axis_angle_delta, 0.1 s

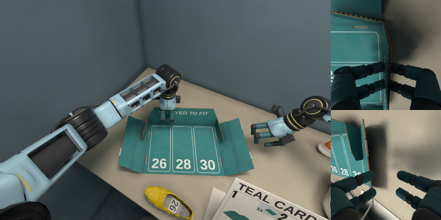R 464 -297 81, -4 40 -92, 11 -91 -40, 36, tips 19 -26 111, 19 26 111, -19 26 111, -19 -26 110. L 545 64 65, 0 0 -100, 99 12 0, 0, tips 19 6 107, 19 -7 107, -19 -7 106, -19 6 107. Base. Head 9 52. Camera 127 9 644, 61 9 -79, 15 -99 0

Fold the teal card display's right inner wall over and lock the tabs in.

right position: 0.1 0.0 0.0; thumb: 0.0 0.0 0.0; index: 0.0 0.0 0.0; middle: 0.0 -0.1 -0.1; ring: 0.0 0.0 0.0
left position: -0.9 0.0 -0.8; rotation: 0.49 0.83 0.28 0.3; thumb: 0.0 -0.9 -0.6; index: 0.0 1.2 -0.9; middle: 0.0 1.3 -0.9; ring: 0.0 -1.1 -0.9
base: 0.0 0.0 0.0
